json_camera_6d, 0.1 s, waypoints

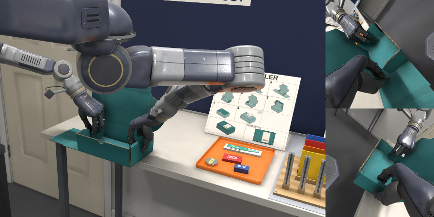R -76 129 1129, -9 93 36, -87 -25 43, 15, tips 15 32 124, 23 62 125, 6 62 125, -10 41 60, -21 40 54. L -254 81 1243, 4 88 48, -87 -21 45, 0, tips 14 -40 123, 23 -53 124, 6 -56 124, -10 -42 56, -22 -42 51. Base. Camera 1344, 5 -94 -33
{"right": {"position": [-0.076, 0.129, 1.129], "rotation": [-0.487, 0.272, -0.830, -0.869, -0.246, 0.429], "gripper": 0.015, "thumb": [0.015, 0.032, 0.124], "index": [0.023, 0.062, 0.125], "middle": [0.006, 0.062, 0.125], "ring": [-0.010, 0.041, 0.060], "little": [-0.021, 0.040, 0.054]}, "left": {"position": [-0.254, 0.081, 1.243], "rotation": [-0.497, 0.433, -0.752, -0.867, -0.212, 0.451], "gripper": 0.000, "thumb": [0.014, -0.040, 0.123], "index": [0.023, -0.053, 0.124], "middle": [0.006, -0.056, 0.124], "ring": [-0.010, -0.042, 0.056], "little": [-0.022, -0.042, 0.051]}, "base": [0.000, 0.000, 0.000]}

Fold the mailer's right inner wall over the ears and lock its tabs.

{"right": {"position": [-0.076, 0.132, 1.133], "rotation": [-0.485, 0.269, -0.832, -0.860, -0.318, 0.399], "gripper": 0.001, "thumb": [0.017, 0.053, 0.116], "index": [0.022, 0.051, 0.122], "middle": [0.005, 0.054, 0.121], "ring": [-0.010, 0.042, 0.058], "little": [-0.021, 0.042, 0.052]}, "left": {"position": [-0.254, 0.081, 1.243], "rotation": [-0.496, 0.431, -0.754, -0.868, -0.212, 0.450], "gripper": 0.000, "thumb": [0.016, -0.048, 0.120], "index": [0.022, -0.049, 0.123], "middle": [0.006, -0.052, 0.123], "ring": [-0.010, -0.041, 0.057], "little": [-0.022, -0.042, 0.051]}, "base": [0.000, 0.000, 0.001]}
